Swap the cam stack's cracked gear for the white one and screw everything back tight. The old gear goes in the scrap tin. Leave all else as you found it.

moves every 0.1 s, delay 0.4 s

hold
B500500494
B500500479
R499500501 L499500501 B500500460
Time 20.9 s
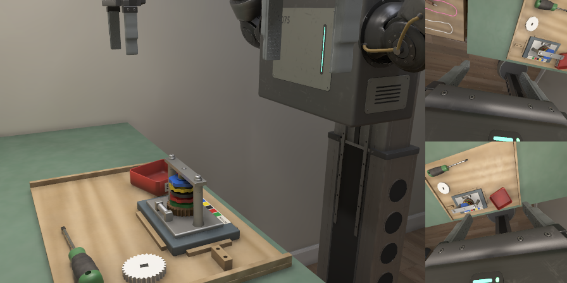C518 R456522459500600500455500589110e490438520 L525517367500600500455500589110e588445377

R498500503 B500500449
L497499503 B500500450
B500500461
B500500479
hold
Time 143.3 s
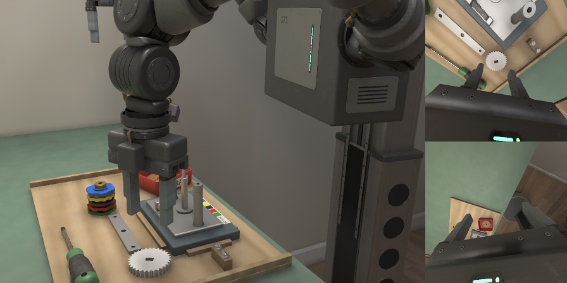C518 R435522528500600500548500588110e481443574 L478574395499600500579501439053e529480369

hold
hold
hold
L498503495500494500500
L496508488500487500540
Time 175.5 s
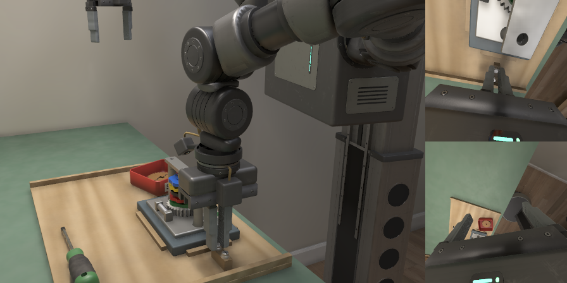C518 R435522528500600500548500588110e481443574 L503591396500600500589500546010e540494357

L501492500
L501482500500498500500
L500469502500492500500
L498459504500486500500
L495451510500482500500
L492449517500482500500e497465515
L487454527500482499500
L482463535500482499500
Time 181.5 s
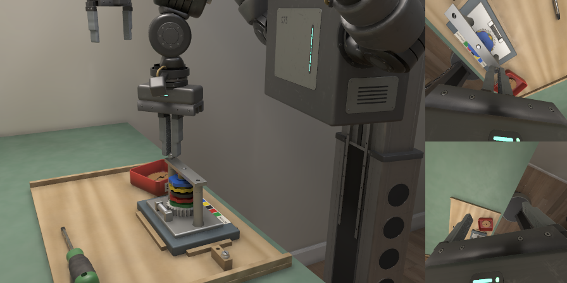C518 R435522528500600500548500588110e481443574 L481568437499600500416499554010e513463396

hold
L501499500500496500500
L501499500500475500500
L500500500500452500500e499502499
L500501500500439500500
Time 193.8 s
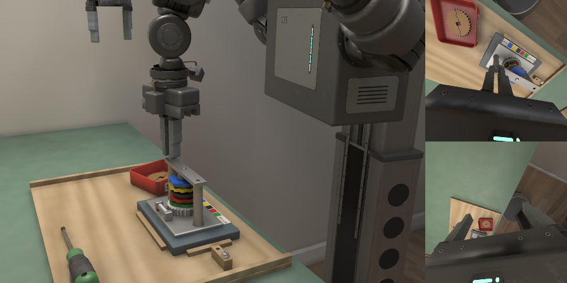C518 R435522528500600500548500588110e481443574 L481568437500600500553500415010e512470392

L500500500500563500500
L500500500500564500500
L500500500500564500500
L500500500500563500500e501493505
L500500500500563500500
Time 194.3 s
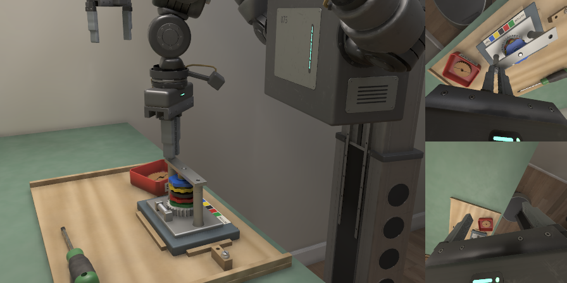C518 R435522528500600500548500588110e481443574 L481568438500600500447500415010e512467394

L500500500500563501500
L500500500500563501500e502494504
L500500500499563500500
L500500500499563500500
L500500500500550500510
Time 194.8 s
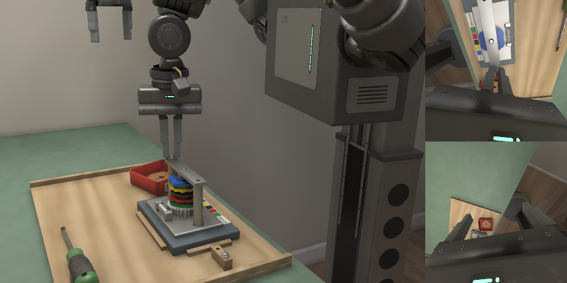C518 R435522528500600500548500588110e481443574 L481568438500600500401500512010e513465395

L500500500500526500500
hold
hold
L500499500500487500500
L500499500500463500500e500501499
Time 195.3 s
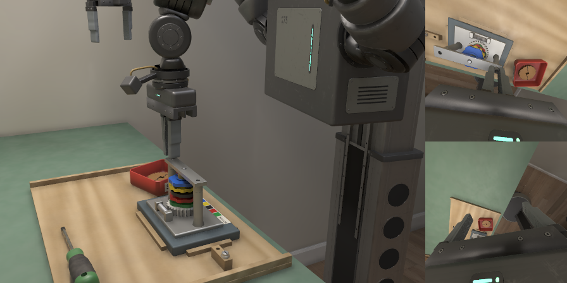C518 R435522528500600500548500588110e481443574 L481568438499600500455499590020e513463397

L500500500500444500500
L501500500500438500500
L500500500501437500500e499505496
L500500500501437500500
L500500500500437500500
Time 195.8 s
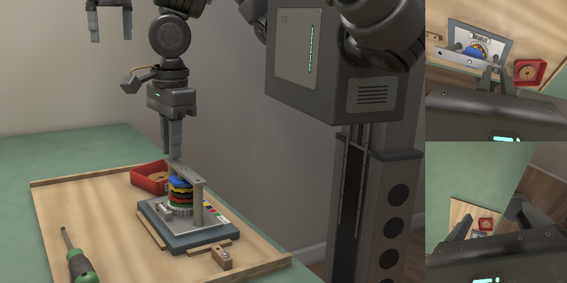C518 R435522528500600500548500588110e481443574 L481568437499600500430500572020e513463397

L501500500500437500500e499505497
L500500500500437500500
L500500500500437500500
L500500500500437500500e499505497
L500500500500437500500
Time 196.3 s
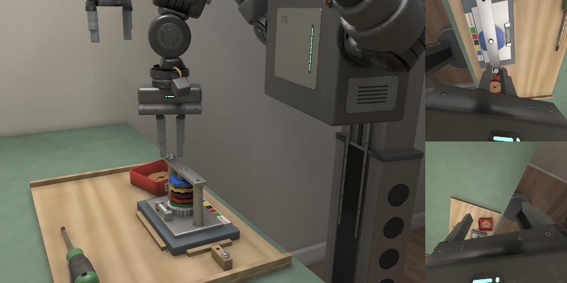C518 R435522528500600500548500588110e480443574 L481568438500600500405500469020e512466394

L500500500500436500500
L500500501500437500500e499504497
L500500500500437500500
L500500500500437500500
L501500500500437500500e499505497
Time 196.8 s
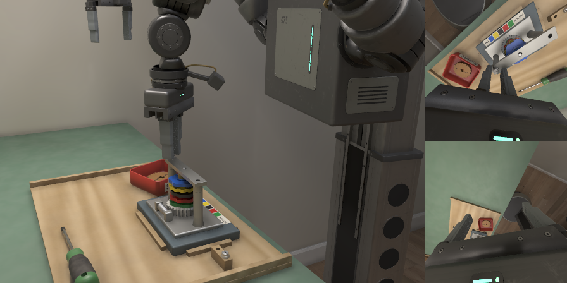C518 R435522528500600500548500588110e481443574 L481568438500600500487500401020e512469392

L501500500500437500500
L500500500500437500500
L500500500500437500500e499504498
L500500500500438500500
L500500500500437500500
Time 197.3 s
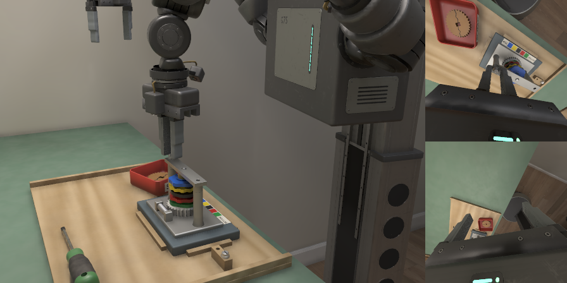C518 R435522528500600500548500588110e481443574 L481568437500600500584500445020e512472391

L500500500500437500500e499504498
L500500500500437500500
L501500500500436500500
L501500500501436500500e500505497
L500499500501450500500
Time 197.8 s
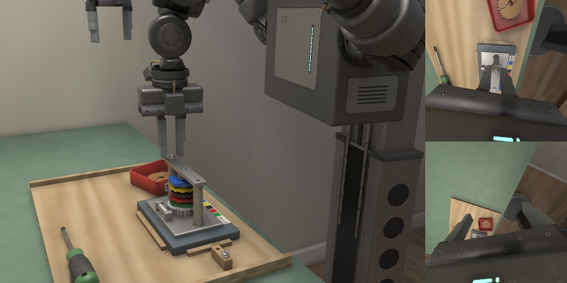C518 R435522528500600500548500588110e481443574 L481568438500600500586500551020e511475389

L500499500500474500500
hold
hold
hold
L500500500500500500480
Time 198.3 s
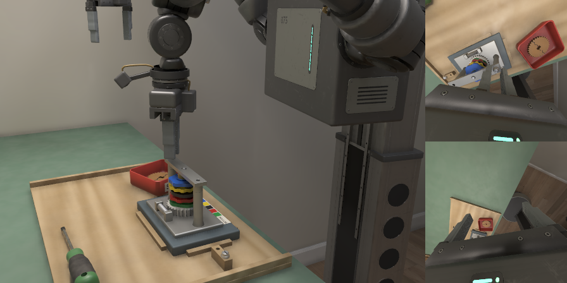C518 R435522528500600500548500588110e481443574 L481568437500600500504500600020e511476388

hold
hold
hold
hold
hold
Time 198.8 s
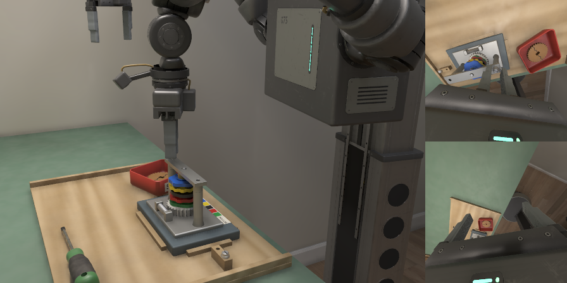C518 R435522528500600500548500588110e481443574 L481568438500600500501500600010e511476389

L500500500500513500500
L500500500500535500500
L500500500500551500500e501495502
L500500500500558500500
L500500500500559500500
L500500500500558500500e501495503
